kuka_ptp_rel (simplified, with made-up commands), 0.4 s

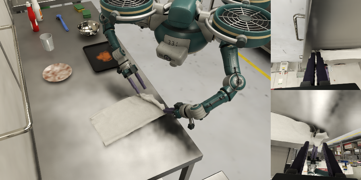R joints -47 74 -5 131 88 -20 -57, 196 -144 57, 31 70 -65, -92 40 0, 40. L joints 42 30 -67 75 104 -71 -92, 263 23 20, -37 -67 -64, 88 -47 -1, 4. Torso joints 630. Camera 1094 150 977, -67 -24 -70, -35 93 1

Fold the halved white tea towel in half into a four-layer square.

R: PTP_REL {A1 -5.98, A2 1.21, A3 3.05, A4 2.15, A5 -3.21, A6 2.73, A7 2.32}
L: PTP_REL {A1 -0.01, A2 0.04, A3 0.00, A4 0.09, A5 -0.01, A6 0.01, A7 0.05}
L: GRIP(5.9)
